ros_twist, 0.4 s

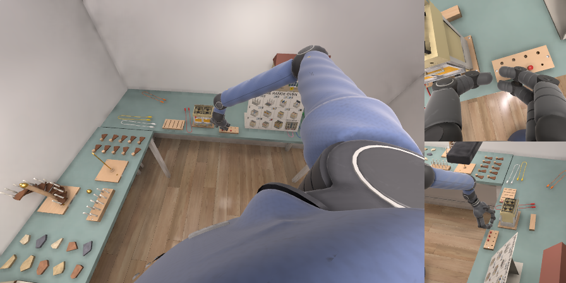R 806 -492 73, 39 -31 -87, -79 -59 -14, 10, tips 0 -17 159, 15 16 160, -15 15 160. Base. Camera 123 -45 934, 53 -29 -80, -49 -87 0

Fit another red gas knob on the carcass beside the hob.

twist: {linear: {x: -0.062, y: -0.107, z: -0.044}, angular: {x: 0.45, y: 0.49, z: -0.11}}
gripper: {position: 0.010}
thumb: {thumb_x: 0.000, thumb_y: 0.000, thumb_z: 0.000}
index: {index_x: 0.000, index_y: 0.000, index_z: 0.000}
middle: {middle_x: 0.000, middle_y: 0.000, middle_z: 0.000}
cmd_vel: {linear: {x: 0.000, y: 0.000}, angular: {z: 0.000}}
